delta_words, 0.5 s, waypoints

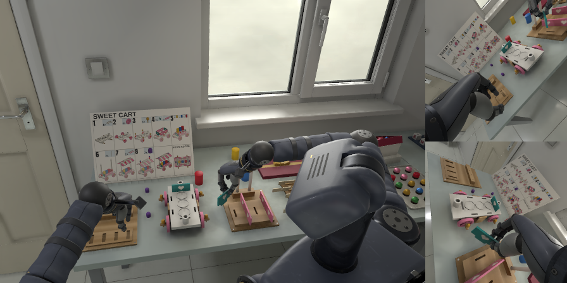R 71 730 848, 0 100 0, -82 0 58, 0, tips 15 39 124, 24 54 125, 6 53 126, -10 42 56, -22 41 51. L -243 706 667, 0 100 0, -9 0 -100, 11, tips 15 -28 124, 16 -66 125, 6 -43 74, -10 -41 66, -21 -39 60. Base. Camera 868, 1 53 85, 100 -2 0

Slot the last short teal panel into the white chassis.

R left 62 up 5 near 28 cw 21 close 1t502515495i498493497m500492496r500501500l500500500 L right 0 close 1t500500500i500500500m500500500l500500500 B500500500
